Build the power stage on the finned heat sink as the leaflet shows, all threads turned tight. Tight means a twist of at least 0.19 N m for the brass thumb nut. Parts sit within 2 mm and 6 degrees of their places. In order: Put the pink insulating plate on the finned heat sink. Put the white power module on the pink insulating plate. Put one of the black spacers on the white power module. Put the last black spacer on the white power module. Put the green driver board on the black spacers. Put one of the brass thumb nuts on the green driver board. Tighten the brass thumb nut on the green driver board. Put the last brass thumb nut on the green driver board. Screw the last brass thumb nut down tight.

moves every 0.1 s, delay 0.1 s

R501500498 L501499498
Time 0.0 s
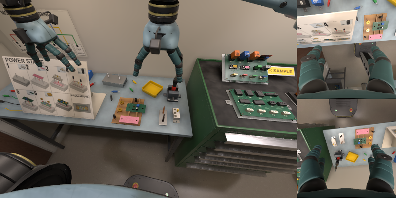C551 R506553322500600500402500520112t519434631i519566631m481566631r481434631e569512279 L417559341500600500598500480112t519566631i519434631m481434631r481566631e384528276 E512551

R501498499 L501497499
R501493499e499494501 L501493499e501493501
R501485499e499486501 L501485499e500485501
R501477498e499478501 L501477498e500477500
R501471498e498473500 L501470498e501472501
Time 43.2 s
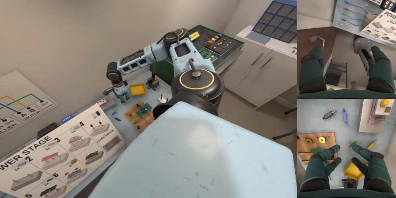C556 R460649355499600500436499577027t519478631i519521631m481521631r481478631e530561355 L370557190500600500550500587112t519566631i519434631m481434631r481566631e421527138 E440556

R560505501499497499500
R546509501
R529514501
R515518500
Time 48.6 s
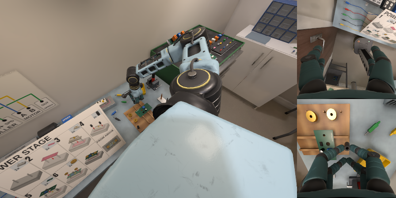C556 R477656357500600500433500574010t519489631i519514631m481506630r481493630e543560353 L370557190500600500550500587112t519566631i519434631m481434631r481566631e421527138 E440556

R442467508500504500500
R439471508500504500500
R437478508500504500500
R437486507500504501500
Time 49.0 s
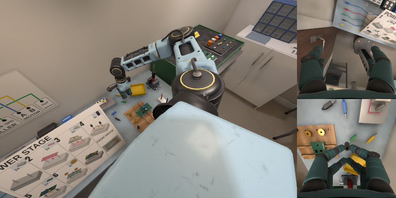C556 R459645359500600500436500577009t519489631i519514631m481506630r481494630e532560355 L370557190500600500550500587112t519566631i519434631m481434631r481566631e421526138 E440556

R443494507500504501500t500506498m500493497r500507497
R452500506i500490496m500492497r500508497
R467504504501502501500t500507497i500488495m500491496r500509496
R480506502t500508497i500487495m500490495r500510495
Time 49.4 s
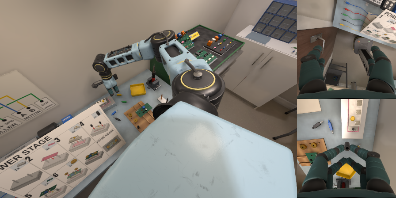C556 R441643362500600499440501580009t519489631i519514631m481506630r481494630e515562354 L370557190500600500550500587112t519566631i519434631m481434631r481566631e422526138 E440556

R492506501i500486495m500489495r500511495
Rt500506498i500491497m500493497r500507497
R500502500t500503499i500494498m500496499r500504499
hold
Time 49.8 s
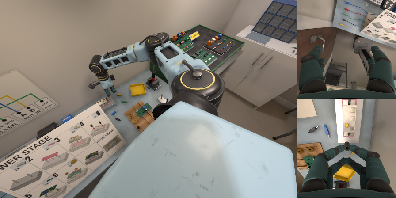C556 R438645362500600500440500580009t519489631i519514631m481506630r481494630e510564353 L370557190500600500550500587112t519566631i519434631m481434631r481566631e422527138 E440556

Rm500496498
hold
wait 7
R497500498
R492500496500500499500e486497497
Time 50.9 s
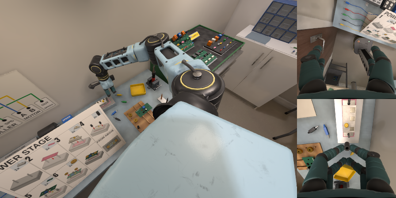C556 R438645362500600501440499580009t519489631i519514631m481506630r481493631e510564353 L370557190500600500550500587112t519566631i519434631m481434631r481566631e422527138 E440556

R489500495e482498496
R488499495501501499500e484500495
R492499496
hold
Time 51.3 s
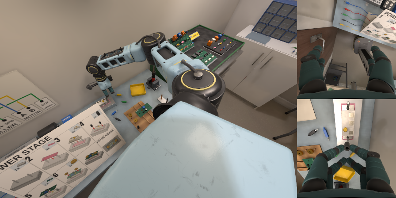C556 R435646361501600501440500580009t519489631i519514631m481506630r481493631e506564352 L370557190500600500550500587112t519566631i519434631m481434631r481566631e422527138 E440556

R499502499
R501504500
R501506500
R501507500
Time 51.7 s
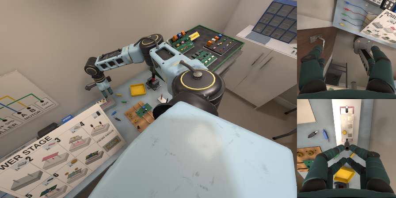C556 R433647361501600501441500581009t519489631i519514631m481506630r481493631e504565351 L370558190500600500550500587112t519566631i519434631m481434631r481566631e422527138 E440556

R500506500
R501504500
hold
hold
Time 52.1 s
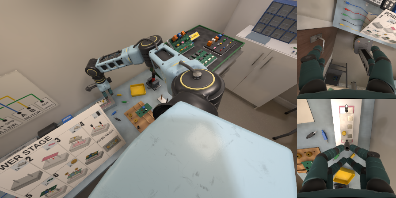C556 R433649361501600501441500581009t519489631i519514631m481506630r481493631e504566351 L370558190500600500550500587112t519566631i519434631m481434631r481566631e422527138 E440556

hold
hold
R501502499
R501505499
R501510499
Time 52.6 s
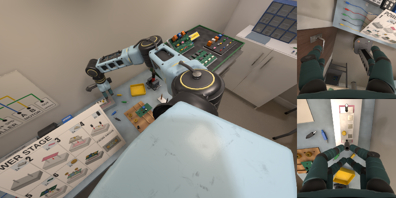C556 R433649361501600501441500581009t519489631i519514631m481506630r481493631e504566351 L370558190500600500550500587112t519566631i519434631m481434631r481566631e422527138 E440556

R501514500
R501516500
R501516500
R501514499
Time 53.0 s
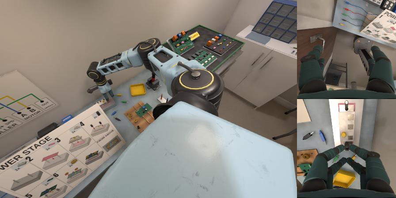C556 R433654361501600501441500581009t519489631i519514631m481506630r481493631e503568350 L370558190500600500550500587112t519566631i519434631m481434631r481566631e422527138 E440556

R501510500t500503499i500495498m500497498r500503498
Rt500501500i500498500m500499500r500501500
Rt500499500i500501500m500501500r500499500
Rt500497500i500503500m500503500r500497500
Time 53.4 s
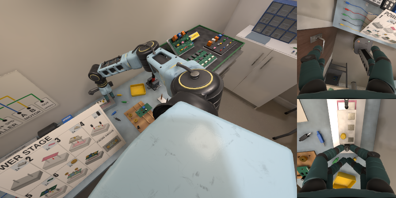C556 R433657361501600501441500581011t519488631i519515631m481507631r481493631e502570349 L370558190500600500550500587112t519566631i519434631m481434631r481566631e422527138 E440556

Rt500495500i500505500m500505500r500495500
Rt500490499i500510499m500512500r500487500
Rt500493500i500506500m500512501
Ri500502500m500509500
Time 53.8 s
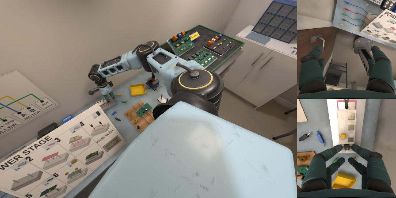C556 R433657361501600501441500581024t519481631i519521631m481514631r481486631e502570349 L370558190500600500550500587112t519566631i519434631m481434631r481566631e422527138 E440556

Rm500505500
hold
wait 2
R501496499
R501490499t500499500i500501500m500501500r500499500
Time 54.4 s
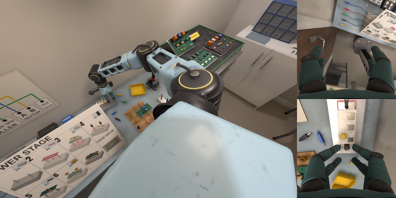C556 R433657361501600501441500581027t519479631i519521631m481521631r481479631e502570349 L370558190500600500550500587112t519566631i519434631m481434631r481566631e422527138 E440556

R502479499500498500500
R504470498500496500500
R510469494500489500500r500499500
R518474489500481500500e520484510
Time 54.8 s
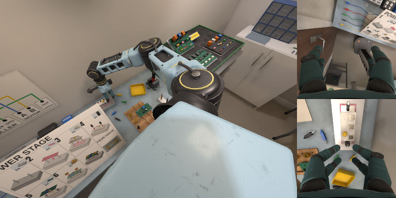C556 R434650360501600501439499579028t519478631i519522631m481522631r481479631e504567350 L370558190500600500550500587112t519566631i519434631m481434631r481566631e422527138 E440556

R526483485499472500500
R533491481499465499500
R537497479499460499500
R539499478499457499500
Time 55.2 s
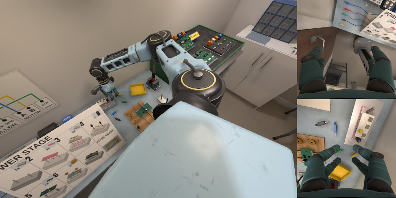C556 R441645355500600502418499557029t519478631i519522631m481522631r481478631e512563353 L370557190500600500550500587112t519566631i519434631m481434631r481566631e422527138 E440556

R539500476499456499500
R538500475499455499500
R536500473499455499500
R534500471499456499500e523495500
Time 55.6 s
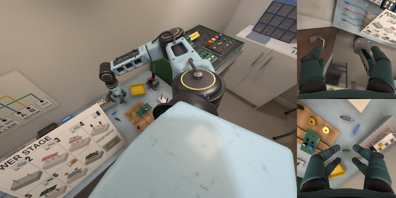C556 R453645348500600502401500511029t519478631i519522631m481522631r481478631e523561355 L370557190500600500550500587112t519566631i519434631m481434631r481566631e421527138 E440556

R532500469499456499500e521493500
R531500468499456499500
R529500466499456499500
R527500465499456499500
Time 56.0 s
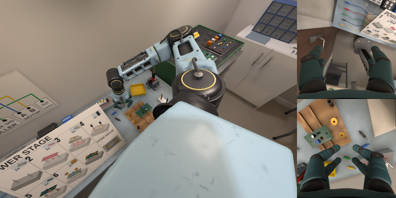C556 R463645338500600501407501463029t519478631i519522631m481522631r481478631e531559355 L370557190500600500550500587112t519566631i519434631m481434631r481566631e421527138 E440556

R525500464499456500500
R524500462499456500500
R523502461499457500500
R522505462499458499500
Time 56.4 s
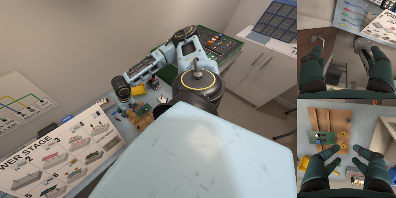C556 R471645327500600501436500423029t519478631i519522631m481522631r481478631e535559355 L370557190500600500550500587112t519566631i519434631m481434631r481566631e421527138 E440556

R520511466499462499500
R517517472499468500500
R512521480500478500500
R508524488500487500500
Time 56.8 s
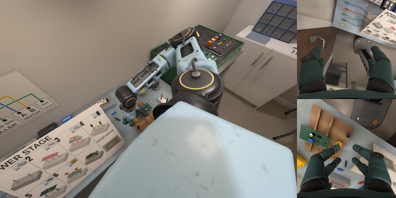C556 R477649317500600500472500404029t519478631i519522631m481522631r481478631e535561354 L370557190500600500550500587112t519566631i519434631m481434631r481566631e421527138 E440556

R505524494e488508500
R503523497e489507500
R502517499e492505500
R501511500e494503500
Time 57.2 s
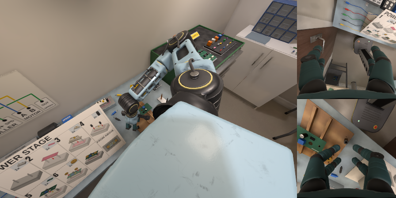C556 R478656314500600500479500402029t519478631i519522631m481522631r481478631e532564354 L370557190500600500550500587112t519566631i519434631m481434631r481566631e421527138 E440556

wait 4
R501500500
hold
hold
R501503499500496500500
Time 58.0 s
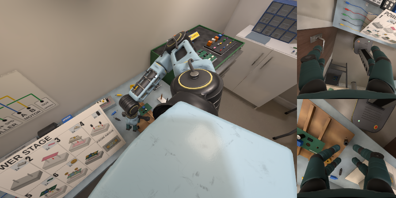C556 R478659314500600500479500402029t519478631i519522631m481522631r481478631e531564354 L370557190500600500550500587112t519566631i519434631m481434631r481566631e421527138 E440556

R501506499500492500500
R501512499500490500500
R501517500500492500500
R501518500500494501500
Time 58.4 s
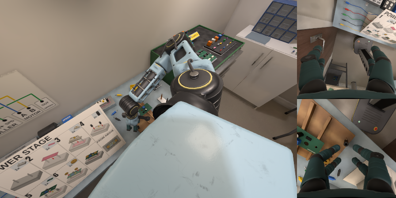C556 R478660314500600500486500401029t519478631i519522631m481522631r481478631e530565354 L370557190500600500550500587112t519566631i519434631m481434631r481566631e421527138 E440556

R501516499
R502511499
R501507500500500500500
R501504500
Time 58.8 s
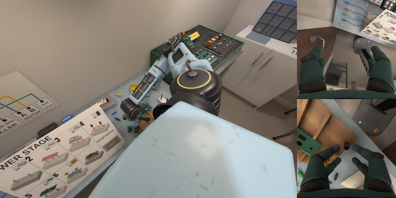C556 R478666314500600500491500400029t519478631i519522631m481522631r481478631e528567354 L370557190500600500550500587112t519566631i519434631m481434631r481566631e421527138 E440556

hold
hold
Rt500506500i500494500m500495500r500505500
hold
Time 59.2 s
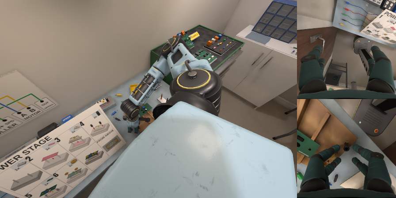C556 R478667314500600500490500400029t519478631i519522631m481522631r481478631e527568354 L370557190500600500550500587112t519566631i519434631m481434631r481566631e421527138 E440556

Rr500505500
Rt500506500i500494500m500495500r500505500
Rt500506500i500494500m500495500r500505500
Ri500494500m500495500r500505500
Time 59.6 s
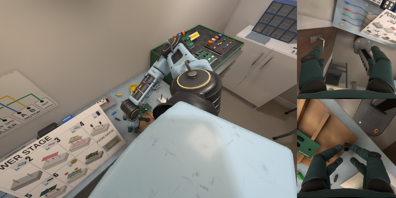C556 R478667314500600500490500400016t519484631i519516631m481517631r481483631e527568354 L370557190500600500550500587112t519566631i519434631m481434631r481566631e421527138 E440556

Rt500501500i500499500m500495500r500505500
Rm500495500r500505500
Rm500495500r500505500
Rm500495500r500505500
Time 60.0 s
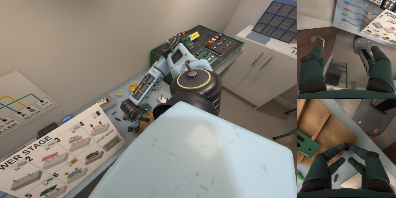C556 R478667314500600500490500400012t519487632i519515632m481511631r481489631e527568354 L370557190500600500550500587112t519566631i519434631m481434631r481566631e421527138 E440556

Rm500495500r500505500
Rt500503499i500496498m500499499r500501499
Rt500506498i500491497m500495497r500505497
Rt500509497i500486495m500490495r500510495
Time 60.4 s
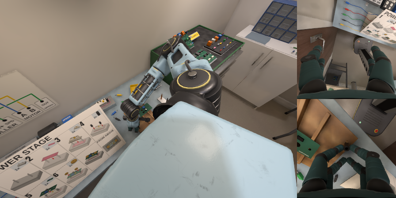C556 R478667314500600500490500400012t519487632i519514632m481507631r481493631e527568354 L370557190500600500550500587112t519566631i519434631m481434631r481566631e421527138 E440556

Rt500510496i500485494m500489494r500511494
Rm500489495r500511495
hold
hold
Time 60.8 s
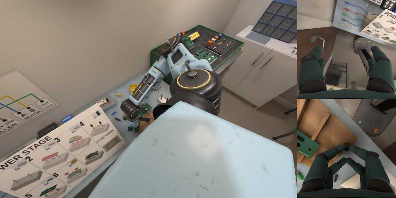C556 R478667314500600500490500400008t519488631i519513631m481506630r481494630e527568354 L370557190500600500550500587112t519566631i519434631m481434631r481566631e421527138 E440556

R501496500
R501492500
R500482502500499500500
R497473507500498500500
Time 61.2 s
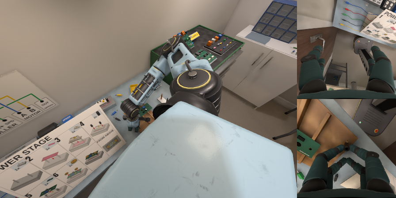C556 R478666314500600500490500400008t519489631i519513631m481506630r481494630e528567354 L370557190500600500550500587112t519566631i519434631m481434631r481566631e421527138 E440556

R490467521500495500500
R482465535500492500500
R475467547500489500500
R470469553500487500500
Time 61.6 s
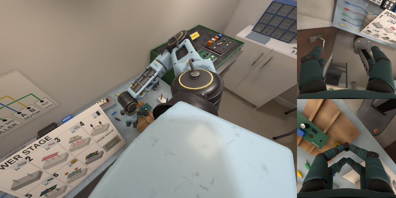C556 R476657320500600500495500400008t519489631i519513631m481506630r481494630e532563355 L370557190500600500550500587112t519566631i519434631m481434631r481566631e421527138 E440556

R466471555500486500500
R461472554500485500500
R454478548500483501500e472491503
R446484541500482501500
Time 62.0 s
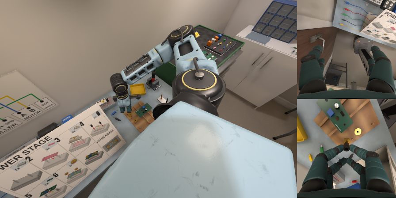C556 R465647337500600500510500400008t519489631i519513631m481506630r481494630e531559355 L370557190500600500550500587112t519566631i519434631m481434631r481566631e421527138 E440556

R439491532500481501500
R434495523501481501500
R431498510501481501500
R430499498501481501500
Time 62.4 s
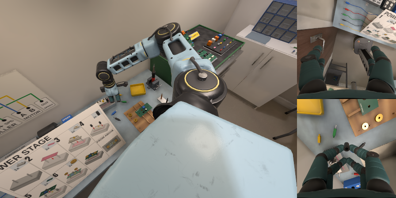C556 R446643349500600499530499405008t519489631i519513631m481506630r481494630e517557355 L370557190500600500550500587112t519566631i519434631m481434631r481566631e421526138 E440556

R430499486501482501500
R431500478501483501500
R435501474501485501500e435509464
R441503474501487501500
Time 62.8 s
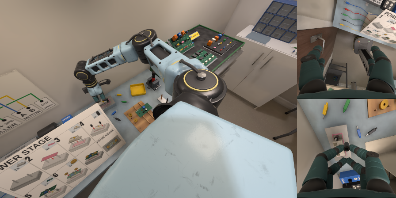C556 R424643347500600499548499412008t519489631i519513631m481506630r481494630e496561348 L370557190500600500550500587112t519566631i519434631m481434631r481566631e422526138 E440556

R456505479501490501500
R472507486
R487507492501496501500
hold
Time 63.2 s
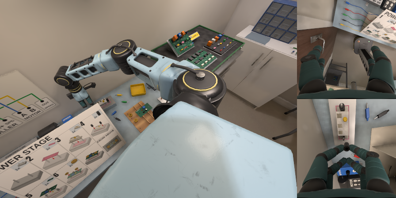C556 R408644340501600500559499419008t519489631i519513631m481506630r481494630e481564338 L370558190500600500550500587112t519566631i519434631m481434631r481566631e422527138 E440556

R500503499
hold
hold
hold
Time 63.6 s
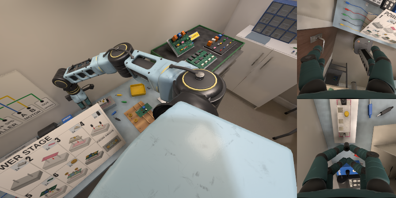C556 R406646339500600500560500420008t519489631i519513631m481506630r481494630e479565336 L370557190500600500550500587112t519566631i519434631m481434631r481566631e422527138 E440556

hold
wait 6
R504500503
R506500506499501500500
R509500511
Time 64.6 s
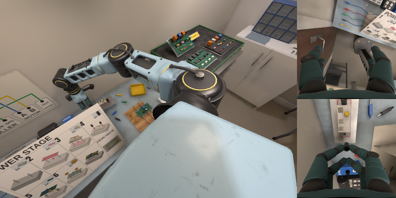C556 R407646340500600500560500420008t519489631i519513631m481506630r481494630e479565336 L370557190500600500550500587112t519566631i519434631m481434631r481566631e422527138 E440556

R510499513
R509499511499500500500
hold
R504500503
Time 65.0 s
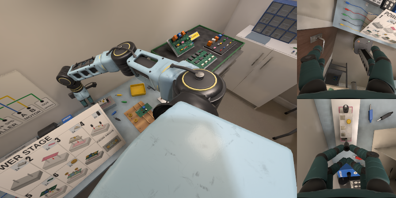C556 R409646343500600499559499420008t519489631i519513631m481506630r481494630e481565338 L370557190500600500550500587112t519566631i519434631m481434631r481566631e422527138 E440556

R502501500
R501503500
R501505500
R501506500
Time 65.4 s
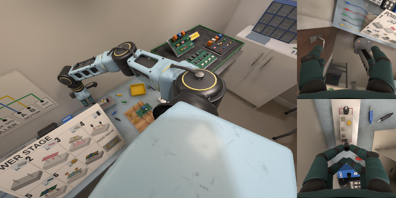C556 R409647344500600499560499420008t519489631i519513631m481506630r481494630e482565338 L370557190500600500550500587112t519566631i519434631m481434631r481566631e422527138 E440556

R502507500
R502505500
R502503500
hold
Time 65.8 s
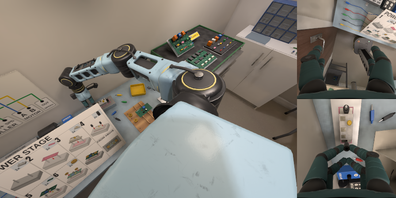C556 R409649344500600499560499420008t519489631i519513631m481506630r481494630e481566337 L370557190500600500550500587112t519566631i519434631m481434631r481566631e422527138 E440556

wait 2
R502502500
R502505500
R501510500
R501514500
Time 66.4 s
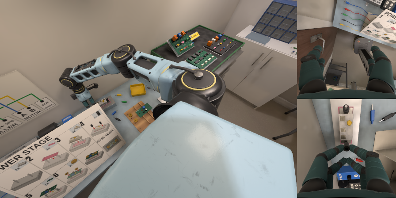C556 R409650344500600499560499420008t519489631i519513631m481506630r481494630e481567337 L370557190500600500550500587112t519566631i519434631m481434631r481566631e422527138 E440556

R501517500
R502517500
R502513500
R502510500t500507498i500489496m500492497r500508497
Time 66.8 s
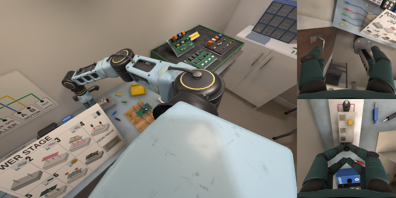C556 R409655344500600499560499420008t519489631i519513631m481506630r481494630e480570335 L370557190500600500550500587112t519566631i519434631m481434631r481566631e422527138 E440556

Rt500502499i500496499m500497499r500503499
Rt500499500i500501500m500501500r500499500
Rt500497500i500503500m500503500r500497500
Rt500495500i500505500m500505500r500495500
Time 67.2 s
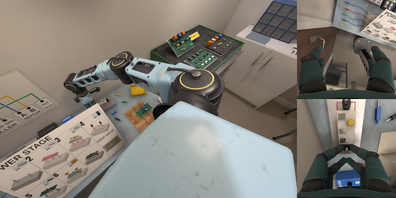C556 R409657344500600499560499420010t519488631i519514632m481507630r481493630e479571334 L370557190500600500550500587112t519566631i519434631m481434631r481566631e422527138 E440556

Rt500490499i500510499m500512500r500488500
Rt500493500i500507500m500512501r500488501
Rt500496500i500503500
hold
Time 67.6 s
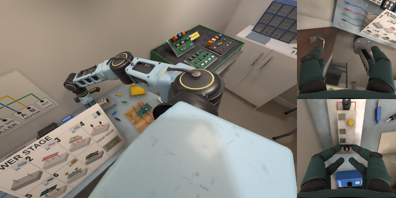C556 R409657344500600499560499420026t519479631i519521631m481516631r481484631e479571334 L370557190500600500550500587112t519566631i519434631m481434631r481566631e422527138 E440556

Ri500499500
hold
Rm500501500r500499500
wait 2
R503491500t500499500i500501500m500502500r500499500
R505483500500502500500r500499500
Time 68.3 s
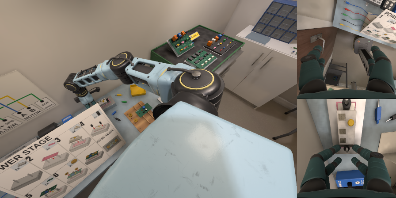C556 R409657344500600499560499420026t519479631i519521631m481521631r481479631e479571334 L370557190500600500550500587112t519566631i519434631m481434631r481566631e422527138 E440556

R514480500500507500500m500501500e515485519
R527484500499513499500e523484525
R543490501499521499500
R557495502498527498500
